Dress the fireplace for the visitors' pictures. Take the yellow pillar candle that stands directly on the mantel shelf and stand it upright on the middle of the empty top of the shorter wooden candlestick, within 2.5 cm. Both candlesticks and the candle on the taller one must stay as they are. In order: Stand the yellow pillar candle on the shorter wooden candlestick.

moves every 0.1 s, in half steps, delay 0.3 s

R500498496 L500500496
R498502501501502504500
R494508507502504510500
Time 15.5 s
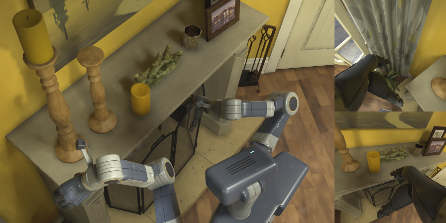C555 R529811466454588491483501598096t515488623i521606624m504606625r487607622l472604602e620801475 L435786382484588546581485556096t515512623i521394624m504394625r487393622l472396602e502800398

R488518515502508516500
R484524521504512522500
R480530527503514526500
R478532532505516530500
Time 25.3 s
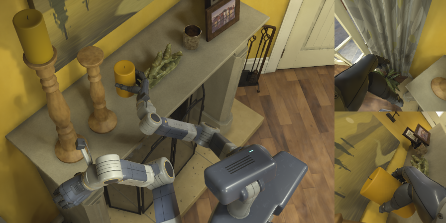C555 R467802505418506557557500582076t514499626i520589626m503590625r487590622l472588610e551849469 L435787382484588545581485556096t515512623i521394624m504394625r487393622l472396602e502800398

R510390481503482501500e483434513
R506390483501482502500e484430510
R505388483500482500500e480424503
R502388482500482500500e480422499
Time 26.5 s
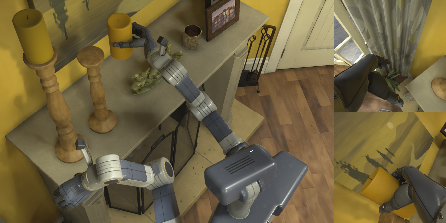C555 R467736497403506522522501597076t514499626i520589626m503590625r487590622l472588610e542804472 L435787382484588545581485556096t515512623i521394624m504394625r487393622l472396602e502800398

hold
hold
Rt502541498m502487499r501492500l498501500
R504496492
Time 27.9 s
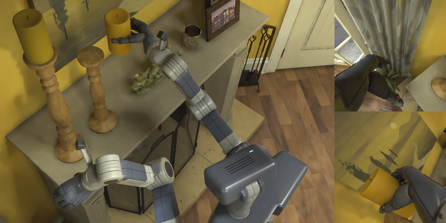C555 R466732497402505520521500598076t513498625i520589626m504590626r487590622l472589609e541801470 L435786382484588545581485556096t515512623i521394624m504394625r487393622l472396602e502800398

R429500479
R438504482
R454510485498500501500e481492477
R475516490e493502492
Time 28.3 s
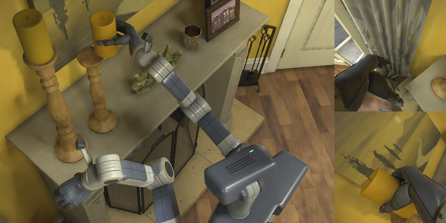C555 R453733494402506520520501598076t513498625i520588626m503589625r487590622l472589609e535799465 L435787382484588545581485556096t515512623i521394624m504394625r487393622l472396602e502800398

R490518495
R499514498
R503506497
R504500494t506541499i501476498m501488499
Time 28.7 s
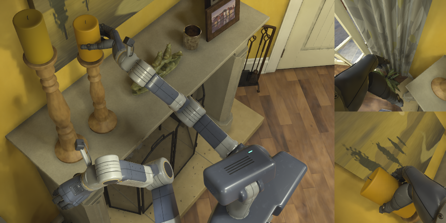C555 R441736492402506520520501598076t513498625i520589626m503589625r487590622l472589609e531797460 L435787381485588545581485556096t515512623i521394624m504394625r487393622l472396602e502800398

R504500494
hold
R502498495
hold
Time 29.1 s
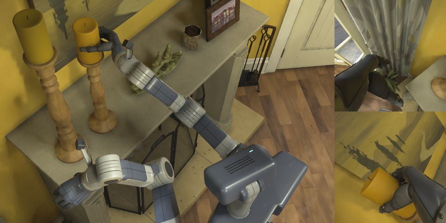C555 R440739492402506520520501598076t514498625i520589626m504589625r487590622l472589609e530799461 L435787382484588545581485556096t515512623i521394624m504394625r487393622l472396602e502800398

hold
Rt502521502i500488500m500494500r500496500
Rt499500500i499500500m500499500r499500500
Rt500499500i500502500m500501500r500502500l500501500
R502500495t501498500i500503500m500503500r500503500l500503499
Rt501498500i501503500m500504500r501504500l500504498
Rt501496499i500509500m500509500r500509500l500508497
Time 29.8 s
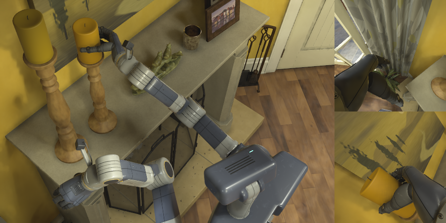C555 R440739492402505520520501598079t514496625i521590626m504590626r487590622l472589609e530800461 L435787382484588545581485556096t515512623i521394624m504394625r487393622l472396602e502800398

R502500499t501495499i500507501m500509500r500509500l500508497
Rt501495499i500506500l500507497
R509498497i500506498m500507499r500507500l500508496
R521498494l499507496
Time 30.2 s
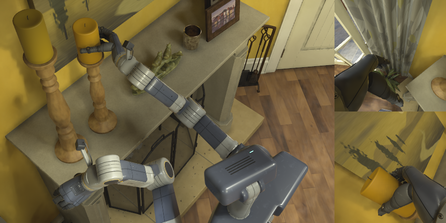C555 R441739492402505520520501598091t514492624i521598626m504598626r488598622l473594608e530800461 L435786381484588546581485556096t515512623i521394624m504394625r487393622l472396602e502800398

R541498489
R561496486m500501500
R579492482
R595492480e530512529
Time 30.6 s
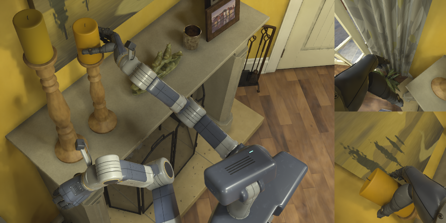C555 R443739491402506520520501598096t515488623i521602626m504606625r487607622l472602604e531800462 L435787381485588545581485556096t515512623i521394624m504394625r487393622l472396602e502800398

R596492477e534508530
R585494482e530506525
R567496484
R548496487
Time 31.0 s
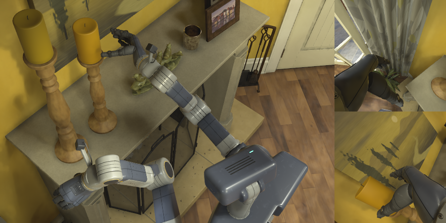C555 R461738488402505520520501598096t515488623i521601626m504607625r487607622l472601604e536804467 L435787381485588546581485556096t515512623i521394624m504394625r487393622l472396602e502800398

R528496490
R512496493
hold
hold
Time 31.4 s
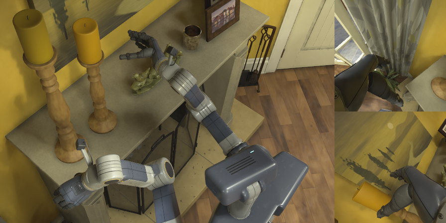C555 R474737485402505520520501598096t515488623i521601626m504607625r487607622l472601604e541805471 L435786382484588545581485556096t515512623i521394624m504394625r487393622l472396602e502800398

hold
hold
hold
R501500497
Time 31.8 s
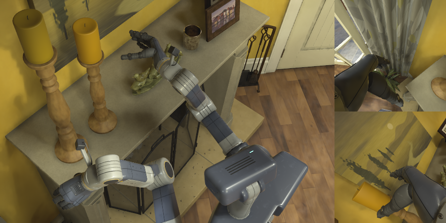C555 R475737485402506520520501598096t515488623i521601626m504607625r487607622l472601604e542804472 L435787382484588545581485556096t515512623i521394624m504394625r487393622l472396602e502800398

hold
R501498497
R501498497
hold
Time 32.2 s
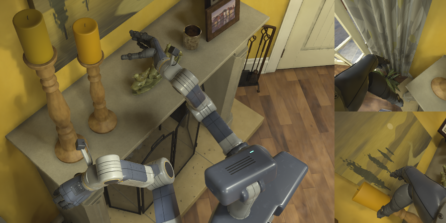C555 R475737485402506520520501598096t515488623i521601626m504607625r487607622l472601604e542805472 L435786382484588545581485556096t515512623i521394624m504394625r487393622l472396602e502800398

hold
hold
hold
hold
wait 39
done
